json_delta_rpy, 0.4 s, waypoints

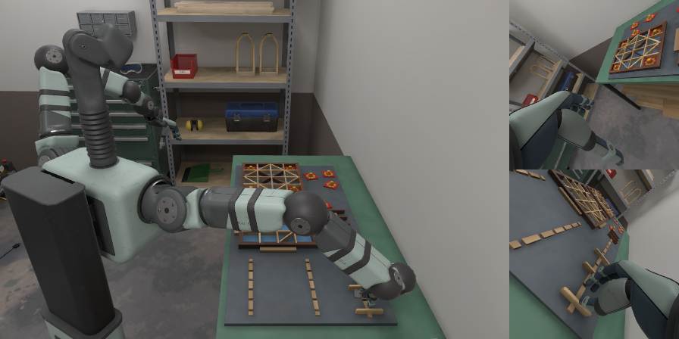R 296 -637 60, 0 1 -100, 87 49 1, 17, tips 12 25 105, 20 54 105, 5 54 105, -8 34 55. L 482 182 254, 0 0 -100, -100 0 0, 81, tips 13 10 103, 18 -89 104, 3 -89 105, -11 -90 102. Base. Camera -457 -706 834, 76 43 -48, 49 -87 1

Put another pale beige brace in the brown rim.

{"right": {"position": {"x": -3.5, "y": -8.4, "z": -10.8}, "rotation": {"roll": -0.2, "pitch": -0.1, "yaw": 0.4}, "thumb": {"thumb_x": 0.2, "thumb_y": 0.1, "thumb_z": 0.0}, "index": {"index_x": 0.0, "index_y": 0.1, "index_z": 0.0}, "middle": {"middle_x": 0.0, "middle_y": -0.8, "middle_z": 0.0}, "ring": {"ring_x": 0.0, "ring_y": 0.0, "ring_z": 0.1}}, "left": {"position": {"x": 0.6, "y": 0.8, "z": -0.4}, "rotation": {"roll": -0.1, "pitch": 0.0, "yaw": 0.0}}, "base": {"forward": 0.0, "left": 0.2, "turn_left": 0.0}}
